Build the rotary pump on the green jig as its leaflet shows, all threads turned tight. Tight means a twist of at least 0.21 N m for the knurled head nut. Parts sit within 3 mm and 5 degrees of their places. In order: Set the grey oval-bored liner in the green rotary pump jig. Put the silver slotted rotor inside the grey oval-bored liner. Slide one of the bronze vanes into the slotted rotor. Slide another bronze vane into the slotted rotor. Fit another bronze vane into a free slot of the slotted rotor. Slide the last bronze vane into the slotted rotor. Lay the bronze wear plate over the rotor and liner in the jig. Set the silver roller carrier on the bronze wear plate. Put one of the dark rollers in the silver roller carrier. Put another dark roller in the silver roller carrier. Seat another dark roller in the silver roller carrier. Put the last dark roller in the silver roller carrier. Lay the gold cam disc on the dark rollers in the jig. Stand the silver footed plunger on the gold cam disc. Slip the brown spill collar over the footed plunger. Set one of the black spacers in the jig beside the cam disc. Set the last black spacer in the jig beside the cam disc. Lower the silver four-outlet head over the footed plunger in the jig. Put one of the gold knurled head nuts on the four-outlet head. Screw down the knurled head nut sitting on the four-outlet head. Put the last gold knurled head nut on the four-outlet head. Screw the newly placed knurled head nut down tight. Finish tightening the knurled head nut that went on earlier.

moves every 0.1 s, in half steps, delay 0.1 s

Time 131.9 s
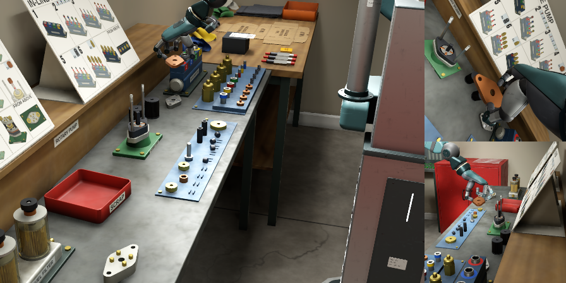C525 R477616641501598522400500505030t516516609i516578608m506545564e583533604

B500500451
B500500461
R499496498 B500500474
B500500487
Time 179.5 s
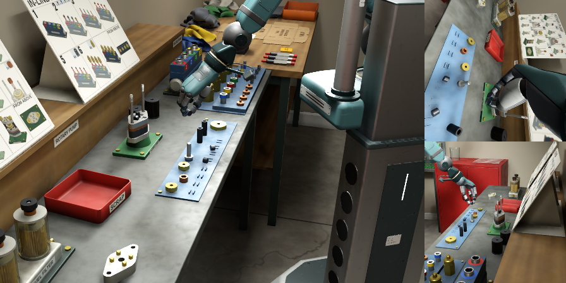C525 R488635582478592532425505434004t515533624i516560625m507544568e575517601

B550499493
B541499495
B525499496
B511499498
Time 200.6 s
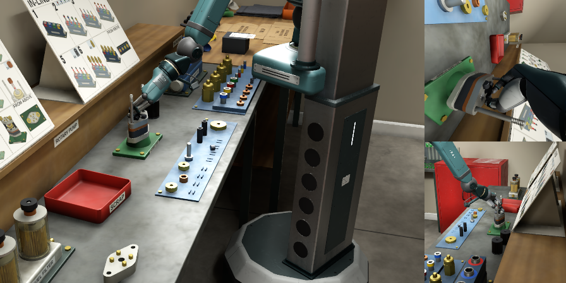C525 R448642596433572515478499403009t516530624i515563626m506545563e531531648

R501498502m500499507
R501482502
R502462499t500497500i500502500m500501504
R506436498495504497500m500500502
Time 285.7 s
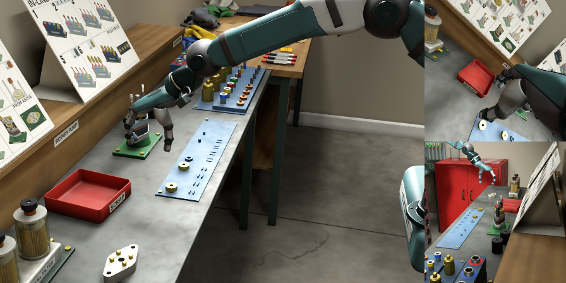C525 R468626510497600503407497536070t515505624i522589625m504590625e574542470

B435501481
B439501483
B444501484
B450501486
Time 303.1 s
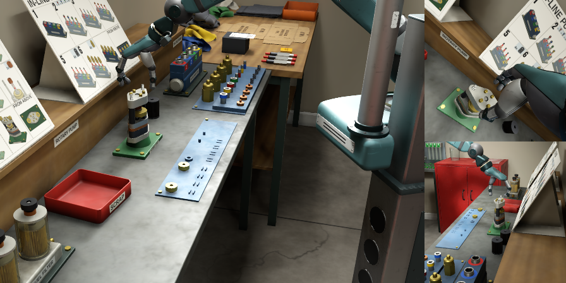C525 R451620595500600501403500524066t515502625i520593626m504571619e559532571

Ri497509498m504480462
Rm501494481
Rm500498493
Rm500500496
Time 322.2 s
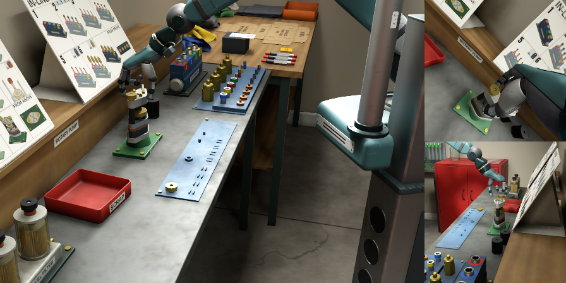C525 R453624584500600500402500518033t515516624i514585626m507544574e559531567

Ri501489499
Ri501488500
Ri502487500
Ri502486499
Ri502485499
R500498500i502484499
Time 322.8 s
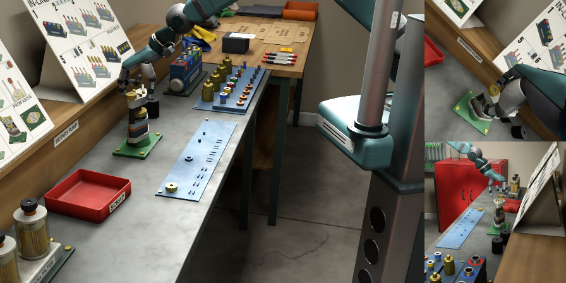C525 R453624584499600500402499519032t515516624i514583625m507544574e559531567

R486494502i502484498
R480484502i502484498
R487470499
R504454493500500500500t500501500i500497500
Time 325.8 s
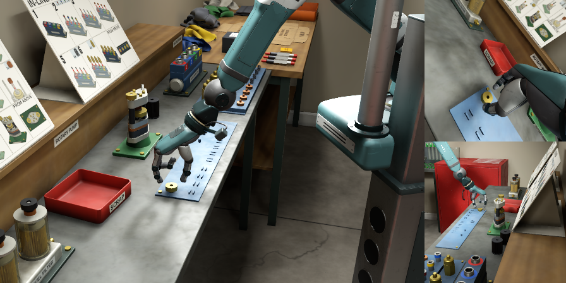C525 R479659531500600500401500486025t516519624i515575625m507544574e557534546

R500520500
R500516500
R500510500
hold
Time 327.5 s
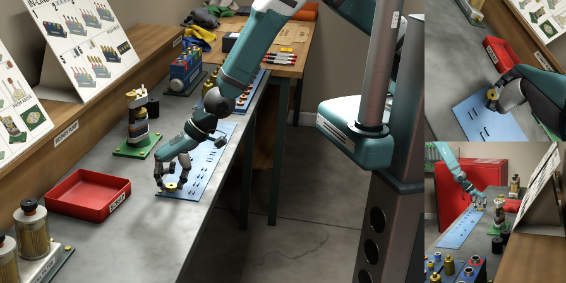C525 R479663531500600500401500486013t516527624i516566625m507544565e554536546

R504484505500502500500m500501498
R508474512
R514464527500506500500
R521458546500510500500
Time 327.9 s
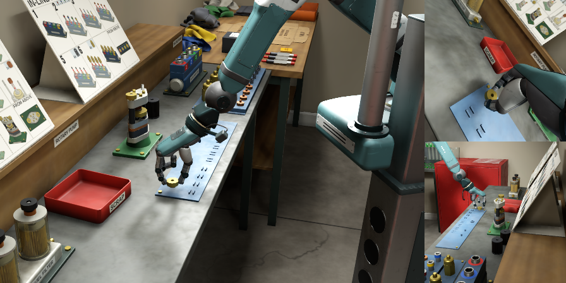C525 R480659533500600500401500487013t516527624i516567625m507545563e556534547

R526452563500512500500
R526446578500516500500
R522444585500518500500
R513442588500518500500
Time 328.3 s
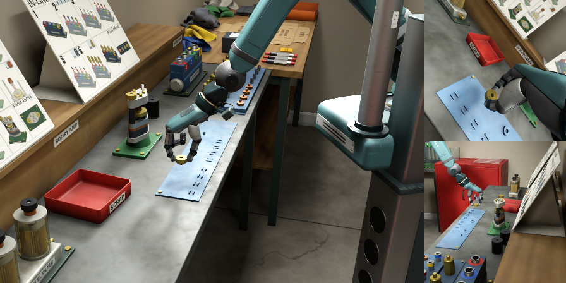C525 R485649547500600500400500497014t516527624i516566625m507545563e564525552

R500442589502518499500
R490442590501518498500
R480444589501516498500
R468446586500516500500
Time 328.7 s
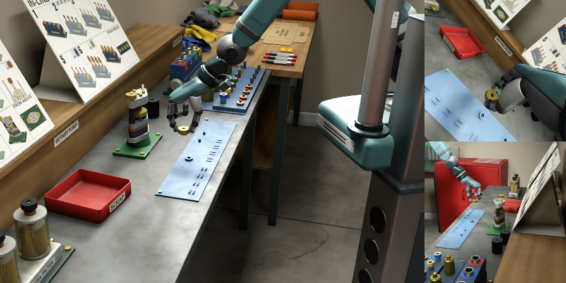C525 R484637565500600500401500510014t516527624i516566625m507545563e572519559

R460448584500516500500
R453450582500514500500
R446452582502512499500
R442456581502510501500
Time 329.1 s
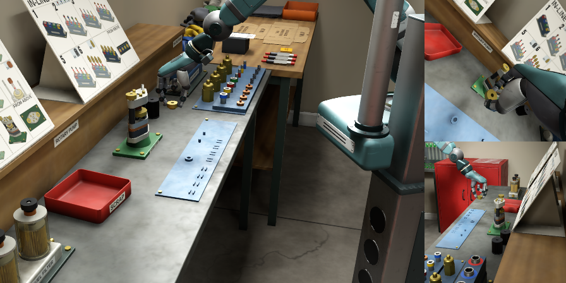C525 R475626581501600499402501521013t516527624i516566625m507545563e573519565

R441462577501510502500
R440466575501510502500
R441474571500508500500
R449486562500508500500
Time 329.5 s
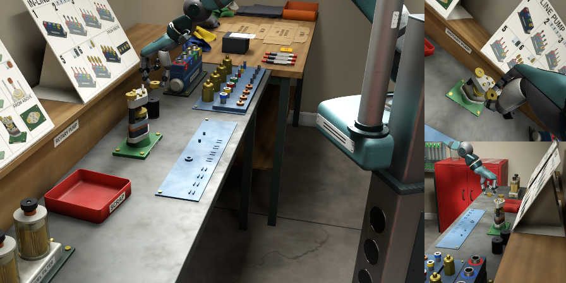C525 R462618597500600500404500528013t516527624i516566625m507545563e567524570

R457496547501506502500
R472508533
R485512519
R494508508
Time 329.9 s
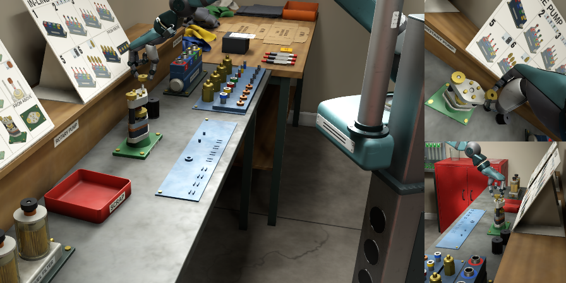C525 R454619606500600500405501531013t516527624i516566625m507545563e561532575

hold
hold
R502502501501502504500
R502506501
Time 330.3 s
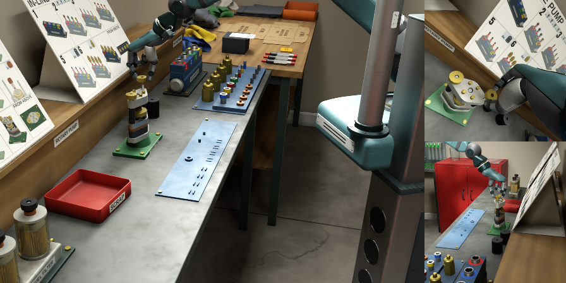C525 R453619606500600500405500531013t516527624i516566625m507545563e560533575

R502506499501500504500
R502506499501500502500t499511497
R500506500
R500508500
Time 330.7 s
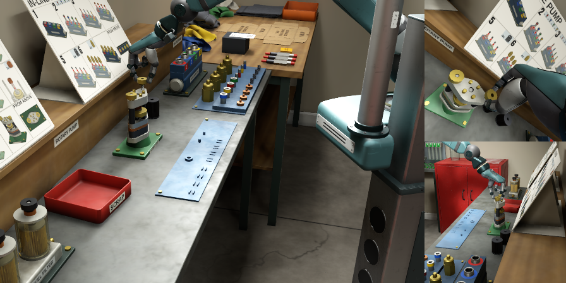C525 R454621606498600501405498532013t515527624i516567625m507545563e560532575

R500508500
R502510499
R500508500
R500508500
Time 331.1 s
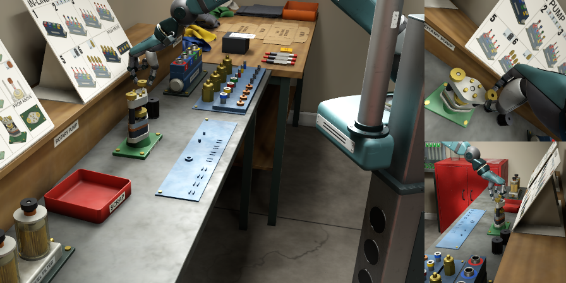C525 R454623606498600500405498532013t514527624i516567625m507545563e560533575

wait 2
Rt501508498i501492498
Rt500503499i500497499
Rt500499500i500501500
Rt500497500i500503500
Rt500495500i500505500
Rt500490500i500510500m500499505
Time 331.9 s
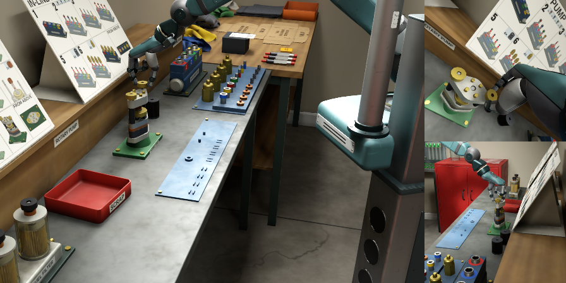C525 R454623606498600500405498532016t515525624i515568625m507545563e559533576

Rt500492500i500508500m500498507
Ri500504500m500499507
Rm500500506
hold
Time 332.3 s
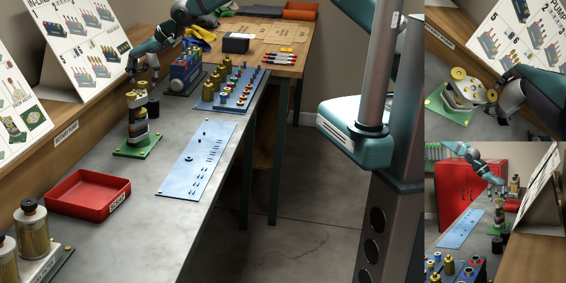C525 R454623606498600500405498532029t514517624i515577625m507543570e559533576

R502500499
R513504496499500498500m499500501
R525508493499500496500
R532506501499500496500m500500501
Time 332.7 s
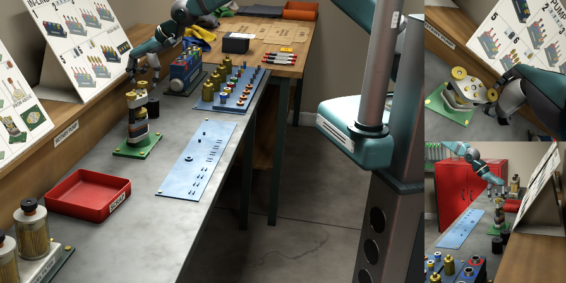C525 R455624606498600500405498532029t514516624i515577625m506543573e560533575

R532502512499502498500
R539498514499504498500
R547494503i500491500
R541494478499500498500i501489500
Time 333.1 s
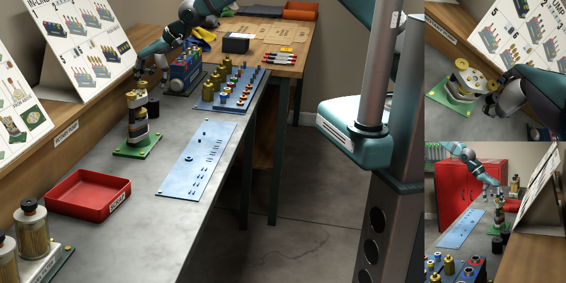C525 R461624608499600500406499533033t514516624i514585625m506543574e563529576

R527498455500494500500i501490500
R493500452500492500500i501494499
R464500469500492500500i500501500
R455506494499496498500i500504500
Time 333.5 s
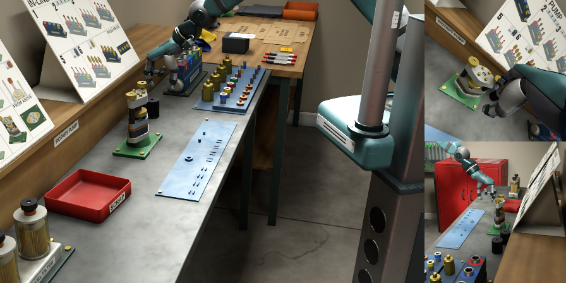C525 R467623602499600500405499531028t514516624i515574625m506543574e567525573

R463508517499500498500
R479506529500504500500i499508501
R494506537500506500500i498509501
R508502541500508500500i497510501
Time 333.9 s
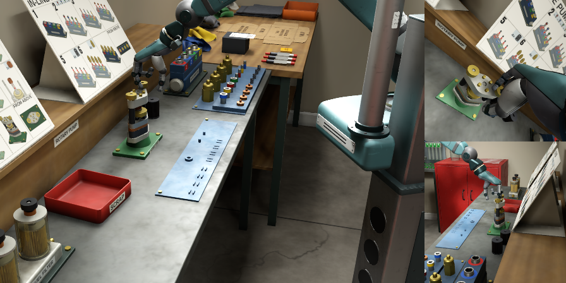C525 R458624601500600500404500529026t514516624i518571625m506543574e562530573

R522502541498508501500i496503500
R539498526500506500500i497496499
R546494508500504500500i499493499
R540494480500500500500i500492500
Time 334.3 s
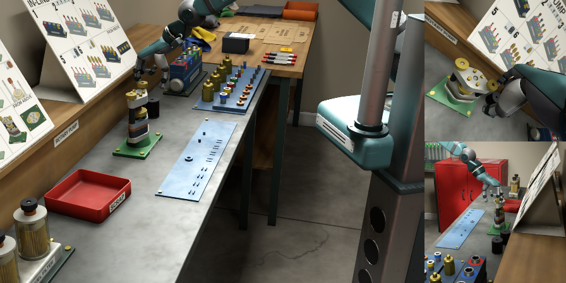C525 R461624608500600500406500533033t514516624i514585626m506543574e563529576

R525498457500494500500i501493500
R494500456500492500500i501495500
R463500467500492500500
R455506494499496498500i501500500
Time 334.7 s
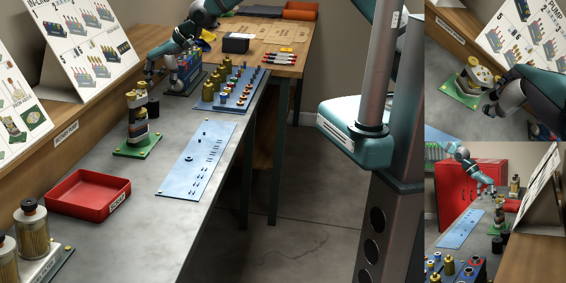C525 R466623601499600500405499531029t514516624i514576625m506543574e567525573

R461508517499502498500i501504501
R478506531i500507501
R494504537500506500500i498510501
R510502541500508500500i498511501
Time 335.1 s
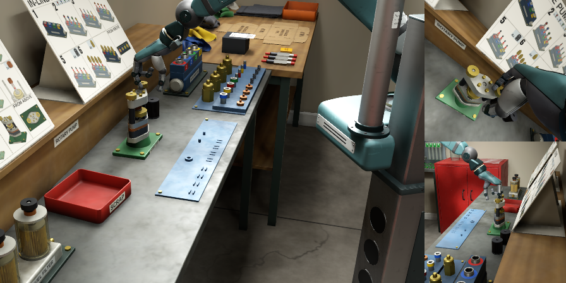C525 R458624601500600500404500529026t514516624i518570625m506543574e561530573

R523502543500508500500i497506500
R537500529500506500500i497497500
R546494508500504500500i497493500
R542494480500500500500i499491500
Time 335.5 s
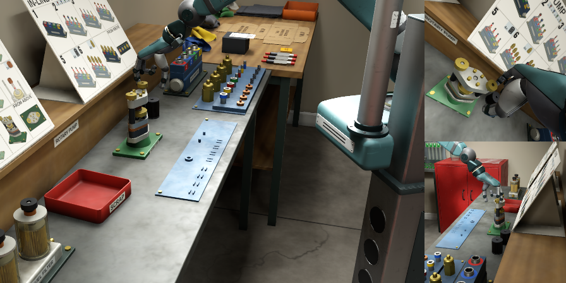C525 R461624608500600500406500533034t514516624i515586626m506543574e563529576

R526496459500496500500i500492499
R494500456500492500500i501494499
R463500467500492500500
R457506494499496498500i501500500
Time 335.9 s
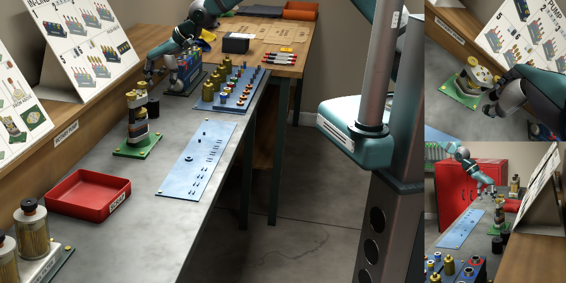C525 R466623601499600500405499531029t515516624i514576625m506543574e567525573

R461508517i501504501
R478506531500504500500i500508501
R492504538498506501500i499512502
R508504543500508500500i498514502
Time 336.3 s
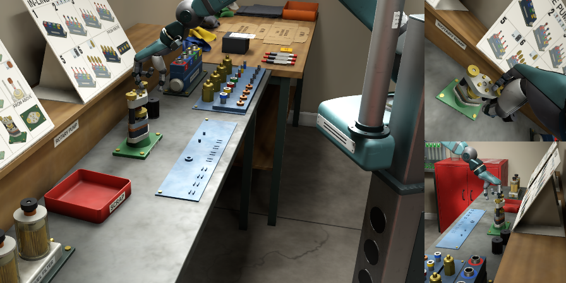C525 R458624601500600500404500529025t514516624i518568624m506543574e562530573

R521502546500508500500i496512501
R538500533i495501500
R546494510500504500500i497494500
R540494480500500500500i499493500
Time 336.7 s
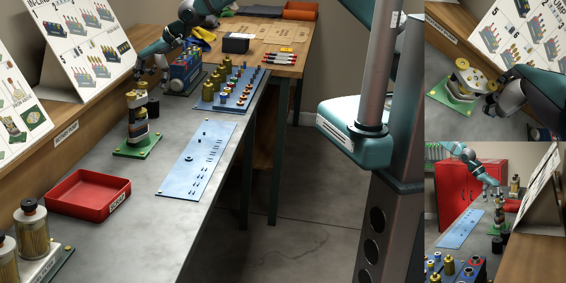C525 R461624608500600500406500533034t514516624i515587626m506543574e563529576

R524498460500496500500i500492499
R493500454500492500500i501493499
R466500460500492500500
R469502478i501499500
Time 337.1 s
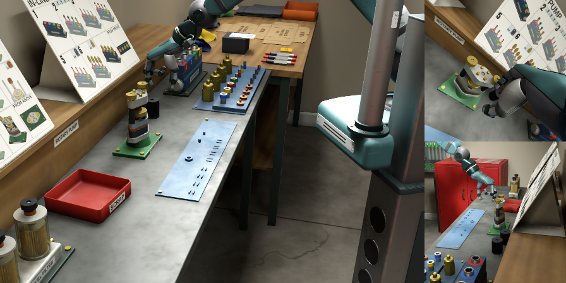C525 R466623602499600500405499531029t515516624i514577625m506543574e567525573

R486500496i501502501
R500498500
hold
R499500502i500501500
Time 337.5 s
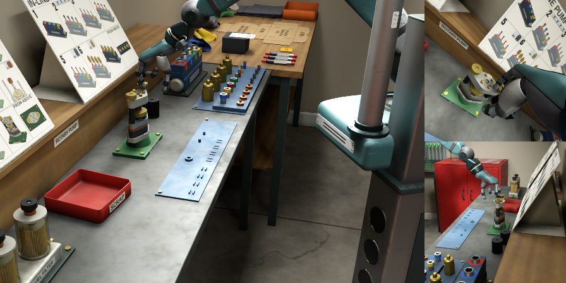C525 R462623599500600500404500529029t514516624i515576625m506543574e564527572

R485504513
R476506524500502500500
R480506533500504500500
R494504537500506500500i498507500
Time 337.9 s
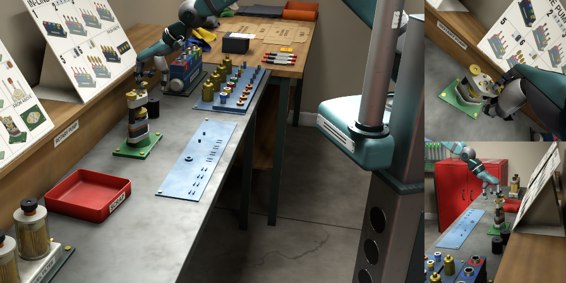C525 R459624600500600500404500529027t514516624i517572625m506543574e562529573

R510502543500506500500i498509500
R523502543500508500500
R537498529i497495500
R546494508499504498500i497491500
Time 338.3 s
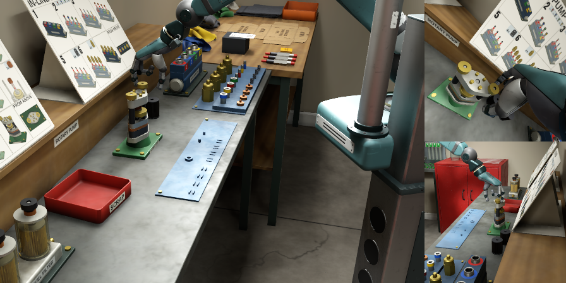C525 R459624606499600500405499532034t514516624i516586625m506543574e562530575

R541494478499500498500i499490500
R525498457500496500500i500492500
R492500457500492500500i501497500
R464500469500492500500i501500500
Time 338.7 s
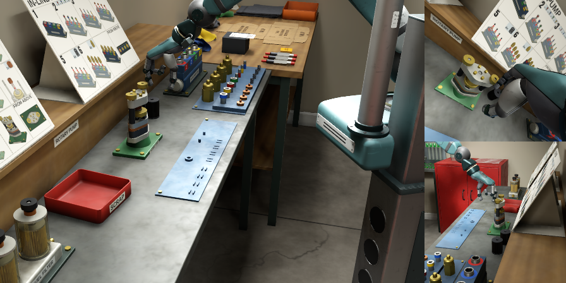C525 R467623603500600500405500532029t515516624i514577625m506543574e567525574

R457504494
R464506519500502500500i501504500
R478506531500504500500i500507501
R492506538500506500500i498511501
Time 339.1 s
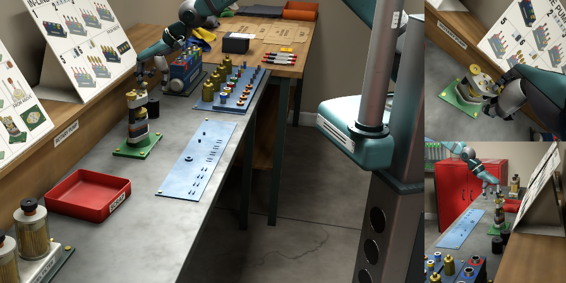C525 R460624600500600500404500529025t514516624i517569624m506543574e563529573

R508504541500506500500i498513502
R522504548500508500500i495513501
R540500537498508499500i495501500
R548494513i497494500
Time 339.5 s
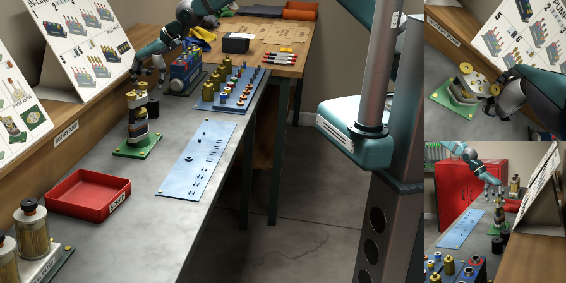C525 R459624606500600500405500532034t514516624i517587626m506543574e562530575

R540492478500500500500i499493500
R523498458500494500500i500494499
R492500457500492500500i501495499
R463502465500492500500i502497500
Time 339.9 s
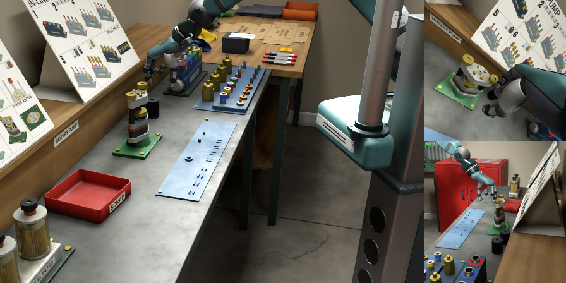C525 R467623604500600500405500532031t515516624i513580625m506543574e567525574

R456506492
R462506519500500500500
R478504531500504500500i500506501
R492504538500506500500i498510501
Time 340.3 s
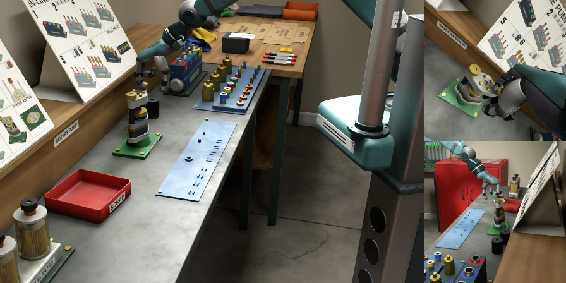C525 R459624600500600500404500529025t514516624i517569625m506543574e563529573

R508504543500506500500i498513501
R520504548500508500500i496514501
R539502541i496504500
R548496515500506500500i497495500
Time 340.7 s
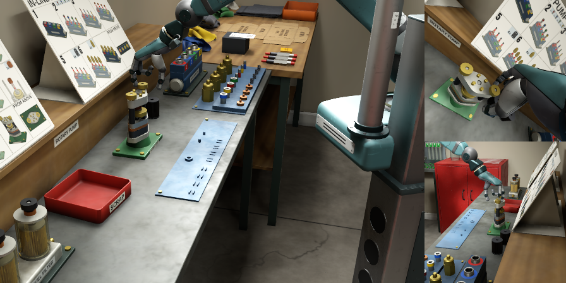C525 R459624605500600500405500532034t514516624i517587626m506543574e562530575

R542492480500500500500i497493500
R525496457500494500500i498493499
R491500455499492498500i500494499
R462502463499492498500i501496500
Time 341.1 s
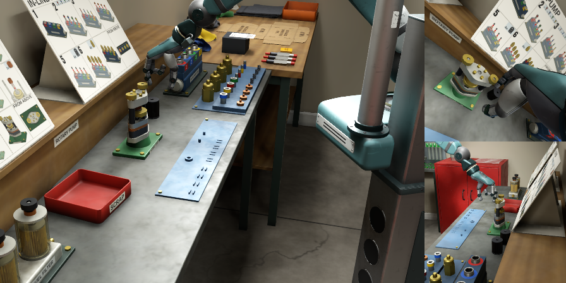C525 R467623604499600500405499532031t515516624i513580625m506543574e567525574

R454506492i501499500
R462506519500502500500i501503501
R478504533i500507501
R492504538501506502500i498511501
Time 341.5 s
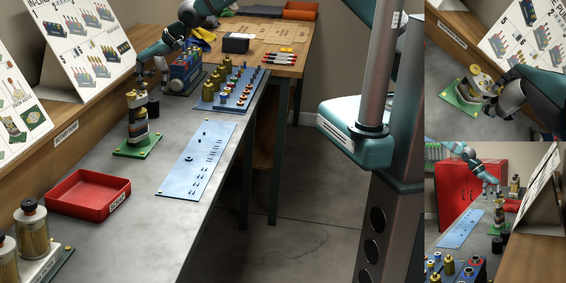C525 R459624600501600500404500529025t514516624i517569624m506543574e562529573

R502504535i497513501
Ri497514501
R509504523i497504500
Ri497498500
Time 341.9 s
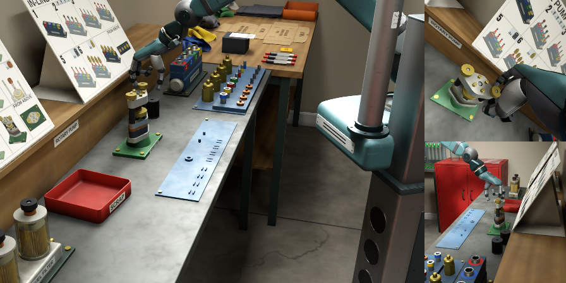C525 R458624604500600500405499530033t514516624i517584626m506543574e561531575

R502500501i497495500
R502500501i498493500
Ri499492500
Ri500491500
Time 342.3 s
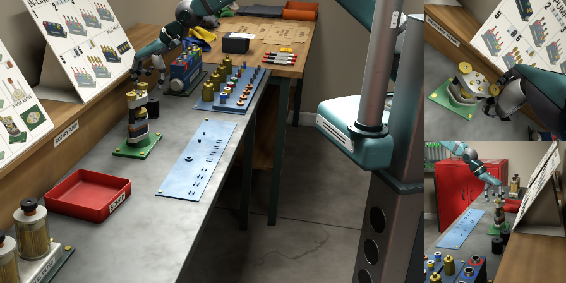C525 R458624605500600500405499531033t514516624i513585626m506543574e561531575

Ri501490500
Ri501489499
Ri501488499
R493496504i502487499
R479492506i502486499
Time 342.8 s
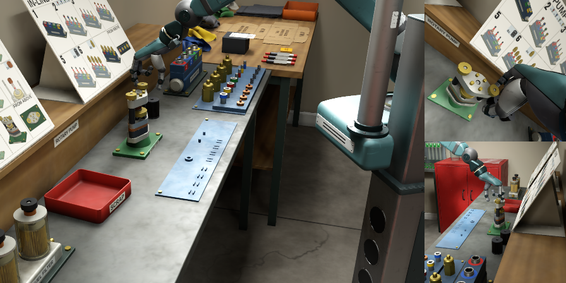C525 R458624605499600500405499531033t514516624i513583625m506543574e561531575

R481486505i502488499
R492482502500500500500i501493499
R500476500
R502476501i500504501
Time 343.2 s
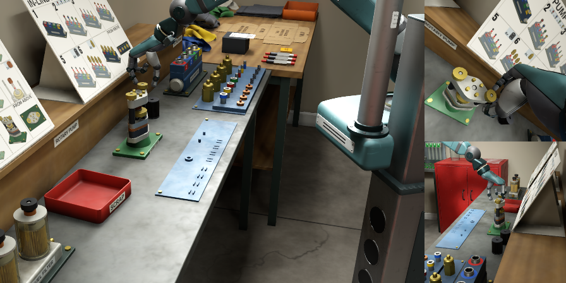C525 R454622606500600500405500531026t514516624i515570624m506543574e560533575

R501486502i500507501
R500494500i500507501
hold
hold
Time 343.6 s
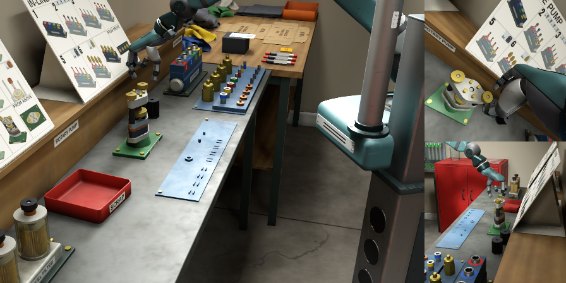C525 R454619606500600500405500531028t514516624i516575625m506543574e561532575

hold
Rt500498501i499504501
Rt500490502i499513501
Rt501480501i500521500
Rt501477498i501522497
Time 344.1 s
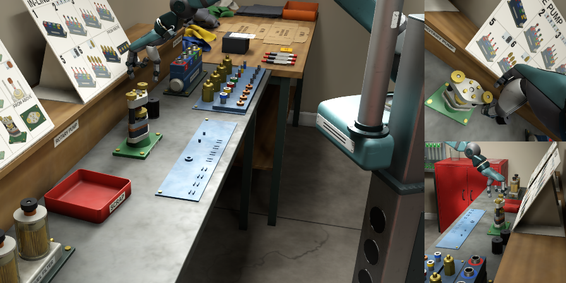C525 R454619606500600500405500531041t514509625i515586627m506543574e561532575

Rt501482497i501515497
hold
Rt500496499
hold
